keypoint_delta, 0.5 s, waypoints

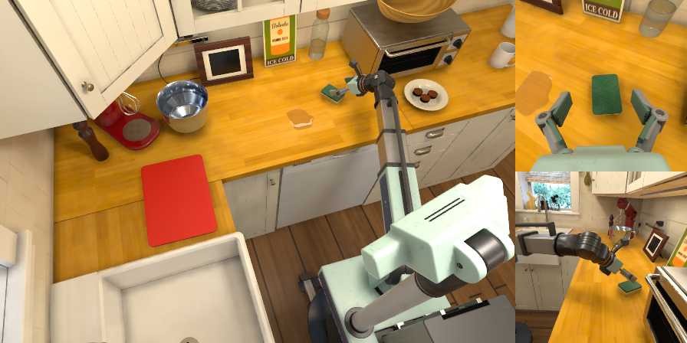R 344 1092 1093, -55 64 54, 70 0 71, 94. Base. Camera 2097, -1 86 52, 100 1 0

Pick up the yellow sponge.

R498505502501501499501501499
